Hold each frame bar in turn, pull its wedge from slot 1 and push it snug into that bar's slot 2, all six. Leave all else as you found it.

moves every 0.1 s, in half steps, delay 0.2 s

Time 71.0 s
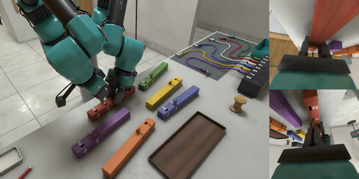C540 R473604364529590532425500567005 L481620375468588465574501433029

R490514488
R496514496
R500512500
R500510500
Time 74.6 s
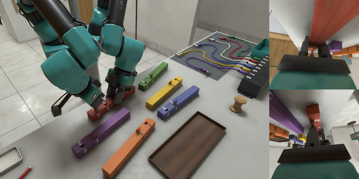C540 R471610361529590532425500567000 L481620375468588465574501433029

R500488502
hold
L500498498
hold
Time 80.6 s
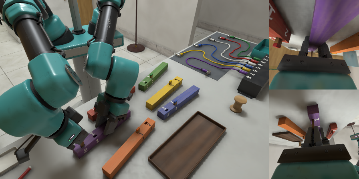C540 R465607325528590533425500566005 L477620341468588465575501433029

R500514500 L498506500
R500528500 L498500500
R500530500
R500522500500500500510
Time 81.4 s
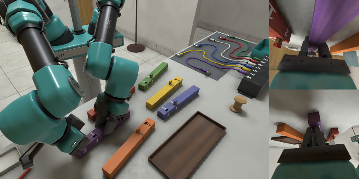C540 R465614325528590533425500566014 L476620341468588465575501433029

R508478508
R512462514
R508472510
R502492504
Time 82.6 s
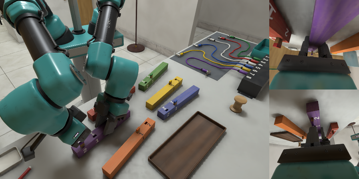C540 R467608327529590533425500566000 L476620341468588465575501433029

R500516500
R500520500
R500522500
R500522500
R500522500
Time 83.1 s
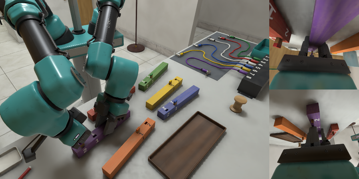C540 R467610327529590533425500566000 L476620341468588465575501433029

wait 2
R500506500 L500500500498500500517
R500492500
R500488500
hold
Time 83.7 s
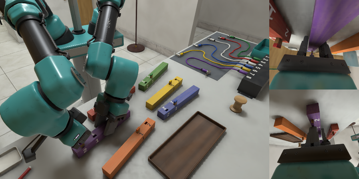C540 R467610327529590533425500566000 L476620341468588464575500434039

hold
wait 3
R500492500500500500540 L506470504
R504484500498500500540 L512440508500500500475
R528480499494498496540 L526436503500498500500
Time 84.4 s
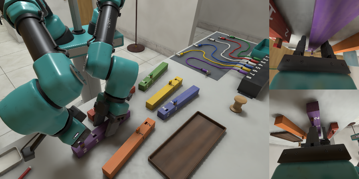C540 R467608327529590533425500566000 L476620341468588464575500434046

R554484498490496492538 L542456497502496500500
R572488498488494490500 L562468490500494500500
R578490495486494488500 L574478486500492500500
R582496495486494486500 L580492483500492500500
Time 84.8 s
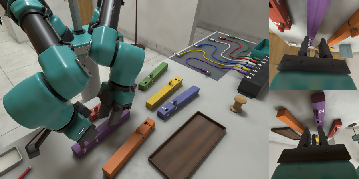C540 R473605327531590530424505565029 L482609341469588464576500435028

R580500495486496486500 L574502484500494500500
R568506498488496490500 L564510488500494500500
R546508499490496494500 L544510491
R522506499496498496500 L522508495
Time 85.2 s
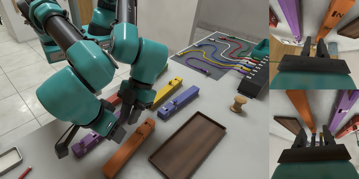C540 R488603326537590523422517561049 L496606338470588462579500438021

R508502500
hold
hold
R506518502
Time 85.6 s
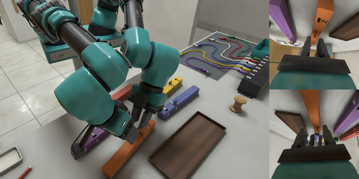C540 R496605326540590519422523558049 L504608337471588462580500440021

R512534504
R512546506498500500500
R510546506498500498500
R506540506
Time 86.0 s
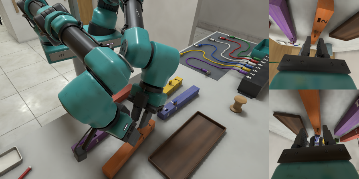C540 R498608326540589519422523558049 L504608337471588462580500440021

R504528506
hold
hold
R500500500
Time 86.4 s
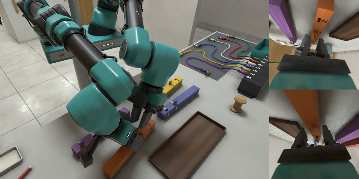C540 R499616327541589518422524558049 L504608337471588462580500440021

R500500500500500500460
R500500500500500500460
R500500500500500500460
R500500500500500500465
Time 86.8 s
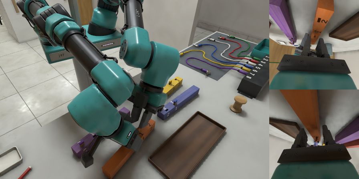C540 R499617327541589518422524558044 L504608337471588462580500440021

hold
hold
R500504500
R500510500
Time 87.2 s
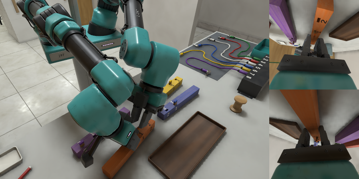C540 R499617327541589518422524558031 L504608337471588462580500440021

R500512500
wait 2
L498508498500498498500
L496516496498498498500
L496522494
L496524494
L496522494
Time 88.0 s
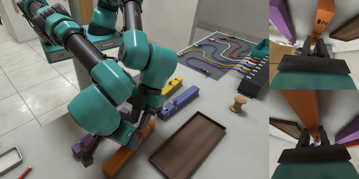C540 R499617327541589518422524558031 L504610336472588461581499441021

L498514496
L500506498
hold
L500502500500500500478
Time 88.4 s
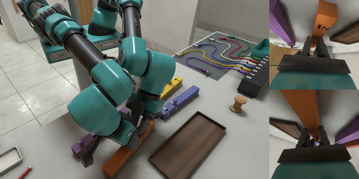C540 R499617327541589518422524558031 L503613335472588461580499441021

hold
hold
hold
hold
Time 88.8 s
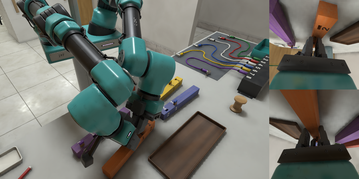C540 R499617327541589518422524558031 L503614335472588461580499441011

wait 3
L500492500
L500482500
L500466500
R502514500 L502454500
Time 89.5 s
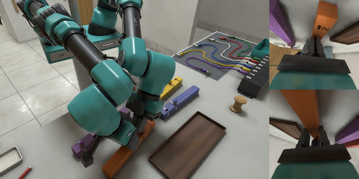C540 R499617327541589518422524558031 L503614335472588461580499441005

L504464504
L508476512
L519484527
L529494539
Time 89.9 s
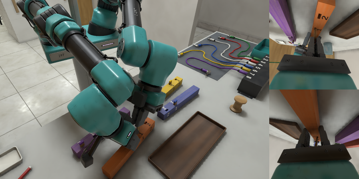C540 R499617327541589518422524558031 L503606336472588461580499441005

L529502537
L521508527
L508512514
L502512504
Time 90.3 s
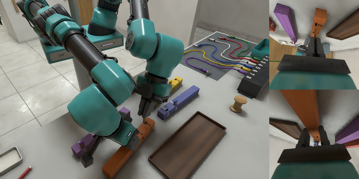C540 R499617327541589518422524558031 L509605343472588461581499441005

L500514500
L500512498
hold
L500502500
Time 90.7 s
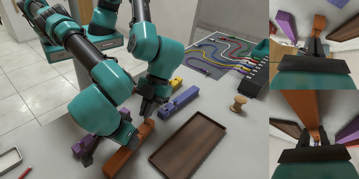C540 R499617327541589518422524558031 L509607344472588461580499441005

hold
hold
R502508500 L500514498
R502504500 L502526498
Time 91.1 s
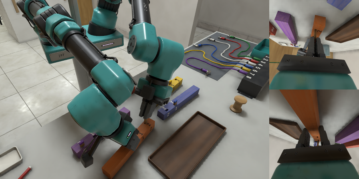C540 R499617327541589518422524558031 L509608344472588461580499441005

L502530500
L500522500500500498510
L500518500500500498509
L500506500500500500500
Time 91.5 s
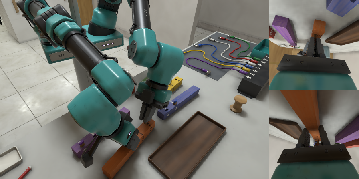C540 R499617327541589518422524558031 L510612344472588461580499441005

hold
L500496498
L494480492
L490464488
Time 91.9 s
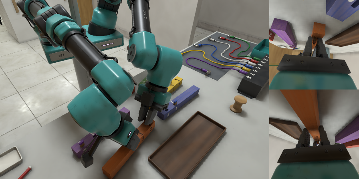C540 R499617327541589518422524558031 L510614344473588461580498441015

L492472490
R500504500
hold
L500500500500500500486
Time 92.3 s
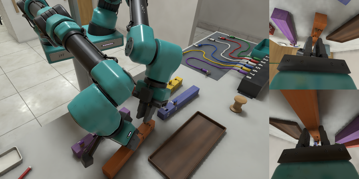C540 R499617327541589518422524558031 L508609342473588461581498441014

hold
hold
hold
hold
